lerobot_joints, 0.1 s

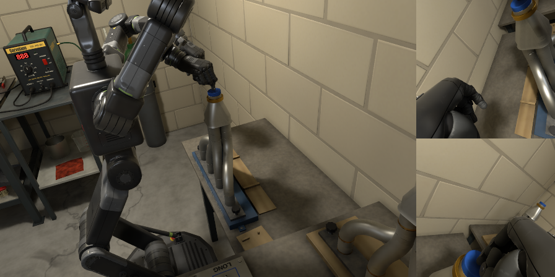R joints 141 6 -110 126 -83 101 -28, 343 -74 434, 30 -17 -94, 65 -68 33, 0, tips 21 44 80, 18 48 125, 6 44 74, -10 40 66, -23 39 60. L joints 134 68 -117 129 104 -56 13, 353 193 396, -3 0 -100, -69 72 2, 36, tips 15 -12 124, 15 -81 125, 6 -44 74, -10 -40 66, -21 -39 59. Torso joints 369. Base. Camera 69 -1062 876, 19 82 -53, 94 -31 -13
{"right_j1.pos": 141.4, "right_j2.pos": 6.5, "right_j3.pos": -110.0, "right_j4.pos": 125.9, "right_j5.pos": -83.4, "right_j6.pos": 101.3, "right_j7.pos": -28.4, "right_grip.pos": 0, "right_thumb_x.pos": 21.3, "right_thumb_y.pos": 44.0, "right_thumb_z.pos": 80.2, "right_index_x.pos": 17.7, "right_index_y.pos": 47.6, "right_index_z.pos": 124.5, "right_middle_x.pos": 6.0, "right_middle_y.pos": 43.5, "right_middle_z.pos": 74.4, "right_ring_x.pos": -10.0, "right_ring_y.pos": 40.2, "right_ring_z.pos": 66.4, "right_little_x.pos": -22.5, "right_little_y.pos": 38.8, "right_little_z.pos": 59.5, "left_j1.pos": 133.7, "left_j2.pos": 68.1, "left_j3.pos": -116.9, "left_j4.pos": 128.9, "left_j5.pos": 103.6, "left_j6.pos": -56.3, "left_j7.pos": 13.4, "left_grip.pos": 37, "left_thumb_x.pos": 14.9, "left_thumb_y.pos": -11.7, "left_thumb_z.pos": 124.3, "left_index_x.pos": 14.9, "left_index_y.pos": -81.4, "left_index_z.pos": 125.3, "left_middle_x.pos": 6.3, "left_middle_y.pos": -43.6, "left_middle_z.pos": 74.1, "left_ring_x.pos": -9.9, "left_ring_y.pos": -40.2, "left_ring_z.pos": 65.7, "left_little_x.pos": -21.0, "left_little_y.pos": -38.7, "left_little_z.pos": 59.2, "t1.pos": 368.6, "forward.pos": 0.0, "left.pos": 0.0, "turn_left.pos": 0.0}

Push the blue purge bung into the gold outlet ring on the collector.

{"right_j1.pos": 140.6, "right_j2.pos": 5.9, "right_j3.pos": -110.5, "right_j4.pos": 126.4, "right_j5.pos": -83.9, "right_j6.pos": 100.9, "right_j7.pos": -27.2, "right_grip.pos": 0, "right_thumb_x.pos": 21.3, "right_thumb_y.pos": 44.1, "right_thumb_z.pos": 79.9, "right_index_x.pos": 17.2, "right_index_y.pos": 47.9, "right_index_z.pos": 124.5, "right_middle_x.pos": 6.1, "right_middle_y.pos": 43.7, "right_middle_z.pos": 74.8, "right_ring_x.pos": -10.1, "right_ring_y.pos": 40.2, "right_ring_z.pos": 66.4, "right_little_x.pos": -22.1, "right_little_y.pos": 38.7, "right_little_z.pos": 59.7, "left_j1.pos": 133.7, "left_j2.pos": 68.0, "left_j3.pos": -116.9, "left_j4.pos": 128.9, "left_j5.pos": 103.6, "left_j6.pos": -56.3, "left_j7.pos": 13.4, "left_grip.pos": 37, "left_thumb_x.pos": 15.4, "left_thumb_y.pos": -11.4, "left_thumb_z.pos": 124.3, "left_index_x.pos": 15.2, "left_index_y.pos": -81.6, "left_index_z.pos": 125.3, "left_middle_x.pos": 6.3, "left_middle_y.pos": -43.6, "left_middle_z.pos": 73.8, "left_ring_x.pos": -10.0, "left_ring_y.pos": -40.1, "left_ring_z.pos": 65.8, "left_little_x.pos": -20.7, "left_little_y.pos": -38.7, "left_little_z.pos": 59.2, "t1.pos": 368.5, "forward.pos": 0.0, "left.pos": 0.0, "turn_left.pos": 0.0}
